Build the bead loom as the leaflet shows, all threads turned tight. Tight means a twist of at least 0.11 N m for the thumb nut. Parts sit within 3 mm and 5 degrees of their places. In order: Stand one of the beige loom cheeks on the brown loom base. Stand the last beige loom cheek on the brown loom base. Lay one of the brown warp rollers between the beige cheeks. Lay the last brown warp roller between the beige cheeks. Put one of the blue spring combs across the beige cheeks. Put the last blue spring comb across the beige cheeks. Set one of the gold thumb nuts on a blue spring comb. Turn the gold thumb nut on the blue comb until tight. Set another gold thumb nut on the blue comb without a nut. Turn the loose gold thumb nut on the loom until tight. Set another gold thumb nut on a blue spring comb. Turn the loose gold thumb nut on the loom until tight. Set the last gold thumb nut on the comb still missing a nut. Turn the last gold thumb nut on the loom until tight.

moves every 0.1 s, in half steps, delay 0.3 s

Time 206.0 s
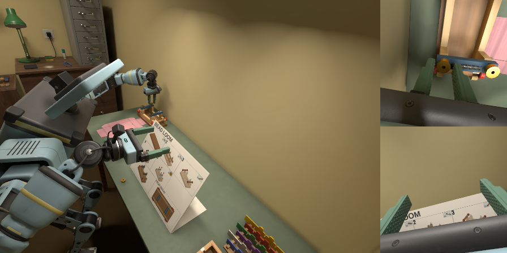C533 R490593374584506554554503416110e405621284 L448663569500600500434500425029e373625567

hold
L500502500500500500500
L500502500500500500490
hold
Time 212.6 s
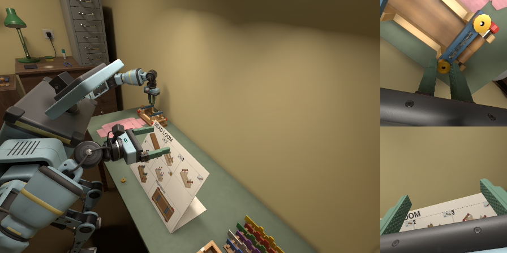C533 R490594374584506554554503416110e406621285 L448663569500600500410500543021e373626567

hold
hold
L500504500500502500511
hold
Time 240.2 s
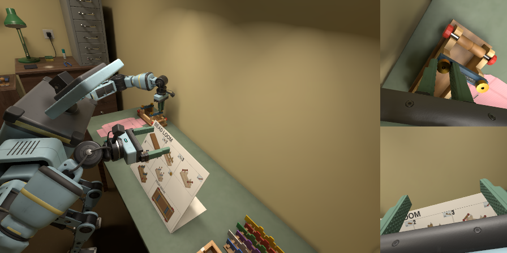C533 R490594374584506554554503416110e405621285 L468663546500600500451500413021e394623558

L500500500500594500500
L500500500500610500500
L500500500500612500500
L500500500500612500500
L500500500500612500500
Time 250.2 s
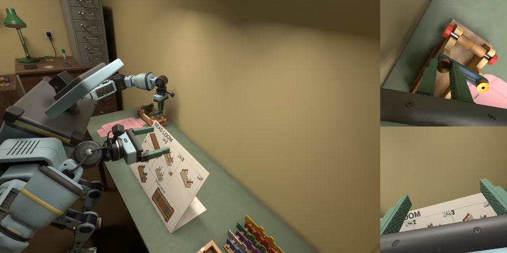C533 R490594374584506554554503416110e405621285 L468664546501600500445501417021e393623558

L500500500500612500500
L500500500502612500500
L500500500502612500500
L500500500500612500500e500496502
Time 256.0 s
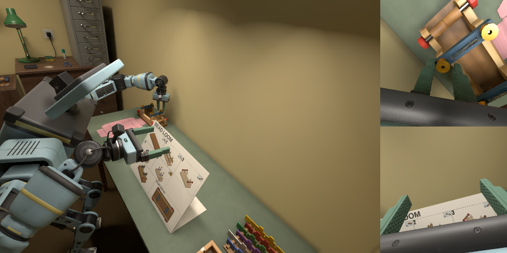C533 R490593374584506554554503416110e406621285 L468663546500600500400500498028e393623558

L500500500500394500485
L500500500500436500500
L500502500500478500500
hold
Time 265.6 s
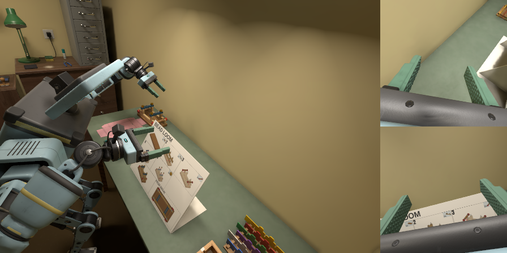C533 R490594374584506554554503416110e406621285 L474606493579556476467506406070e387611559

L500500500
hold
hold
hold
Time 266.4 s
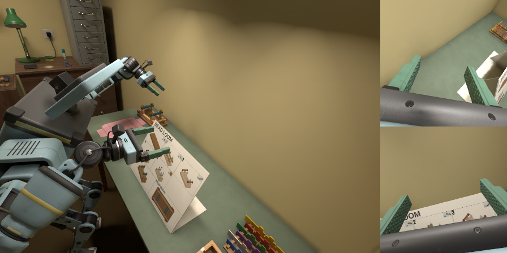C533 R490594374584506554554503416110e406621285 L475604491581553476472500404070e388611558

hold
hold
hold
hold
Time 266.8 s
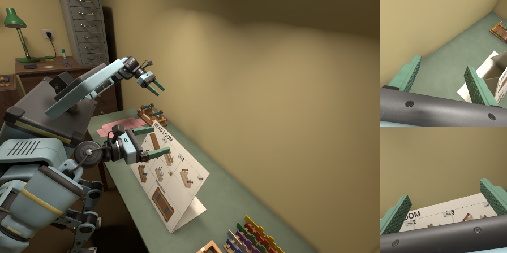C533 R490594374584506554554503416110e406621285 L475604491581553476472500404070e388611558

done
